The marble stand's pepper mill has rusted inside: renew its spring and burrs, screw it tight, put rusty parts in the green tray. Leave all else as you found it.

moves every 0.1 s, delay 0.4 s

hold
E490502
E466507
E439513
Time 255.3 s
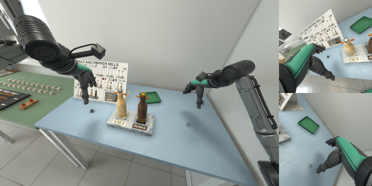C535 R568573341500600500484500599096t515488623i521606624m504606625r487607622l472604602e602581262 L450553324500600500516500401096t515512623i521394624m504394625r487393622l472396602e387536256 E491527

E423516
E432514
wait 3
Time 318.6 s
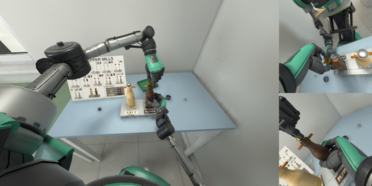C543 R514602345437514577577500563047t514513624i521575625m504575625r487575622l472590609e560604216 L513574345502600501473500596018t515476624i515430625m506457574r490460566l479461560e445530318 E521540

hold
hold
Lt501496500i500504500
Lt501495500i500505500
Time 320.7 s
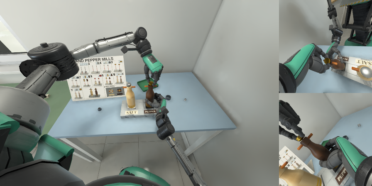C543 R514602345437514577577500563047t515513624i521575625m504575625r487575622l472590609e561604216 L513574345499600501425499566009t514471624i515437625m506456567r490459559l479460554e430530316 E521540

L501499500500453499500e490485493
L501499500500453500500
L500499500500451500500e507492503
L500499500500446500500
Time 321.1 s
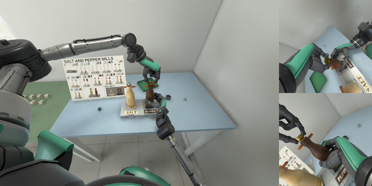C543 R514602345437514577577500563047t515513624i521575625m504575625r487574622l472590609e561604216 L513574346499600500400499493009t514471624i515437625m506456564r490459557l479459552e413526310 E521540

L500499500500442501500
L500499501500440501500
L500499501500440501500e549489516
L500499501500440501500e554486513
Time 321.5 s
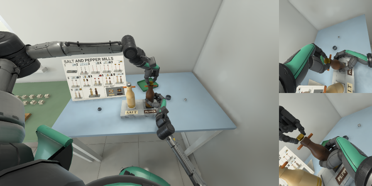C543 R514602345437514577577500563047t515513624i521575625m504575625r487574622l472590609e561604216 L513574346500600500425500433010t514471624i515437625m506455563r490458556l478459551e412521308 E521540

L500499500500443502500
L500498500500452502500e546494506
L499499500500465502500e534493502
L499498500500481502500
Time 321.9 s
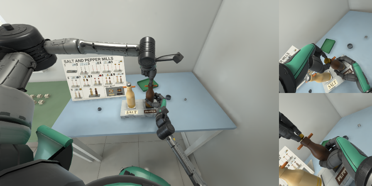C543 R514602345437514577577500563047t515513624i521575625m504575625r487574622l472590609e561604216 L513574346502600500496500400010t514471624i515437625m506456563r490458556l478459551e425518313 E521540

hold
hold
L499500501t503486496i502512496
L500500501500503500500t501494499i501505499
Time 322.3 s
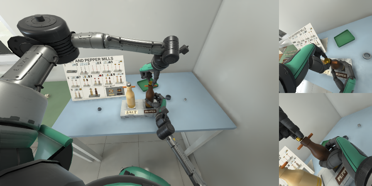C543 R514602345437514577577500563047t515513624i521575625m504575625r487574622l472590609e560604216 L512574346502600501558500419010t514471624i515437625m506456563r490458556l478459551e442515316 E521540

L500500501500515500500t499500500i500499500
L500500500500528500500t500501500
L499501500499543500500t500501500i500498500e461498494
L499500500500553500500t500502500i500498500
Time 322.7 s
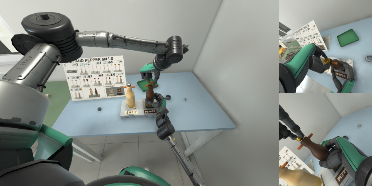C543 R514602345437514577577500563047t515513624i520575625m504575625r487574622l472590609e560604216 L512574346500600501563500422010t514471624i515437625m506456563r490458556l478459551e444514316 E521540

L500500499500558500500t500503500i500497500
L500500499500559500500t500503499i500497500e450512486
L500500499500559500500t500502500m500500502r500501501l500501501
L500499499500557499500t501500500m500501506r500503503l501502503
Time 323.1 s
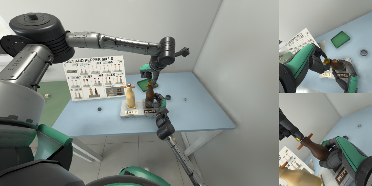C543 R514602345437514577577500563047t515513624i520575625m504575625r487574622l472590609e560604216 L512574346501600500533500405013t514474625i515435625m506456563r490458556l478459551e436514315 E521540

L500500499500553498500i500499500r500501506l501502505e476512489
L500499500500550498500m500500506r500501505
L501499501500548499500m500500505
L501499500500547499500m500500505r500500502l500500502
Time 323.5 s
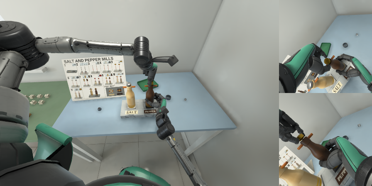C543 R514602345437514577577500563047t515513624i520575625m504575625r487574622l472590609e561604216 L513574346499600500454500411018t514477624i515432625m506456563r490458556l478459551e417518310 E521540

L501500500500548499500m500500502r500500502
L500500499500552500500m500500502r500500502l500500502
L500500499499556500500r500500502l500500502
L500500499499558500500
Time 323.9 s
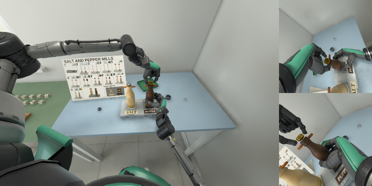C543 R514602345437514577577500563047t515513624i520575625m504575625r487574622l472590609e561604216 L513574346499600501407500462018t515476624i515431625m506457571r490460562l479461556e411522308 E521540

L501500499499559500500r500500501e552505516
L501500499500560500500
L500499499500559501500
L500500499500551501500e552497504
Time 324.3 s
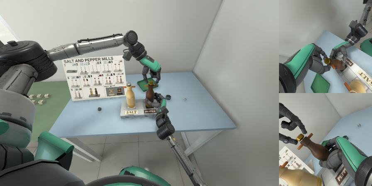C543 R514602345437514577578500563047t515513624i520575625m504575625r487574622l472590609e561604216 L513574346500600501405499532018t515476624i515430625m507457574r490460565l479461558e420528313 E521540

L500499499500541502500
L499499500501525502500
hold
hold
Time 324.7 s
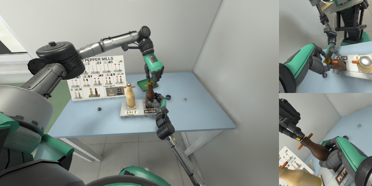C543 R514602345437514577578500563047t515513624i520575625m504575625r487574622l472590609e560604216 L513574345502600501459500591018t515476624i515430625m507457574r490460566l479461559e441530318 E521540

Rt499519497m501496499r500497499
L500500499
L500500499500500500500
hold
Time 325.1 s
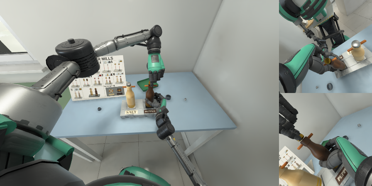C543 R514602345437514577577500563047t515513624i520575625m504575625r487574622l472590609e560604216 L512574345501600500496500600018t515476624i515430625m507457574r490460566l479461559e452529318 E521540

Lt500495500i500504500
hold
Lt500495500i500504500
Lt500501500i500504500
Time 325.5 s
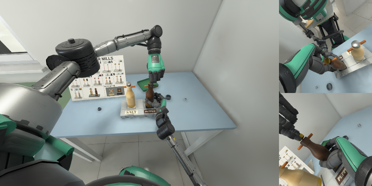C543 R514602345437514577577500563047t514513624i521575625m505575625r487574621l472590609e560604216 L512574345501600501496499600018t515476624i515430625m507457574r490460566l479461559e452529318 E521540

Lt500501500i500504500
Lt500498500i500501500
Lt501491498i501507498m500500499r500499499l500500499
Lt501485496i502512496m500500497r500500497l501500497
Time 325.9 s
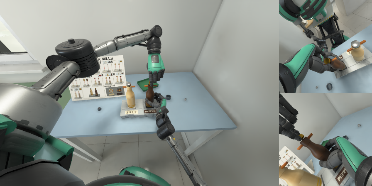C543 R514602345437514577577500563047t514513624i521575625m505575625r487574621l472590609e561604216 L512574345501600501496499600012t515473625i515435625m507457574r490460566l479461559e452529318 E521540

L501499500500494500500t501483495i502515495
L501499500500481500500i502515495m500500497r500500497l501499497
Rt501519497m500495499r500498500 L500499500500466500500m500500497r500500497e467501499
L500498500500452499500m500500497l500500498
L500498500500444499500m500500497r500500497l500500498e444499493
L501498500499441499500
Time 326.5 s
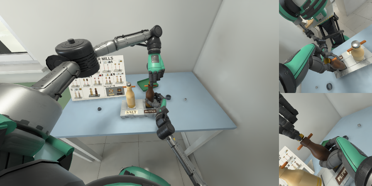C543 R514602345437514577577500563047t514513624i521575625m505575625r487574621l472590609e561604216 L512574345500600501494499600010t515471624i516437625m507457572r491460563l479461557e451529318 E521540

L501498500500441499500t503484496m500500497r499499497l500499498e445494484
L501498501500441499500
L500498500500442499500m500500497l500499498
L500498500500446498500m500499498r500499499e470485484
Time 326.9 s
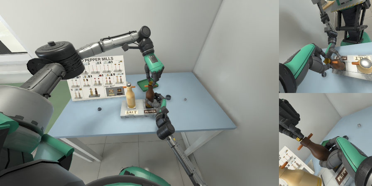C543 R514602345437514577577500563047t514513624i521575625m505575625r487575622l472590609e561604216 L513574345500600501439499579010t514471624i516437625m507457568r491460560l479460554e435530317 E521540

L500499500500449498500
L501499500500452499500
L501499500500452500500m500499499r500498499l500499500
L500499500500450500500e508496505
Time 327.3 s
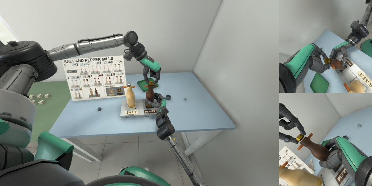C543 R514602345437514577577500563047t514513624i521575625m505576625r487575622l472590609e561604216 L513574346499600500400499509010t515471624i516437625m507456565r490459557l479459552e416527311 E521540

L500499500500445500500
L500499501500442500500
L500499501500440501500e542487516
L500499501500440501500
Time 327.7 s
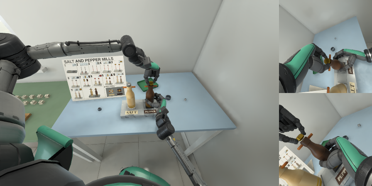C543 R514602345437514577577500563047t514513624i521575625m505576625r487575622l472590609e561604216 L513574346500600500417500444010t514471624i516437625m507455563r490458556l478459551e411521308 E521540

L499499501500440501500e555485512
L499499500500445501500
L499499500499453502500e545493505
L499499500499467502500
